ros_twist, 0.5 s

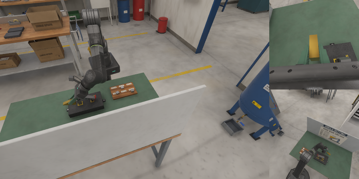R 591 -337 169, -6 -76 -65, -99 14 -7, 22. Base. Camera 1233 -199 816, -63 29 -72, 42 91 -1

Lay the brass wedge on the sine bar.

twist: {linear: {x: -0.106, y: 0.179, z: -0.035}, angular: {x: -0.34, y: 0.12, z: 0.04}}
gripper: {position: 0.000}
cmd_vel: {linear: {x: 0.000, y: 0.000}, angular: {z: 0.000}}
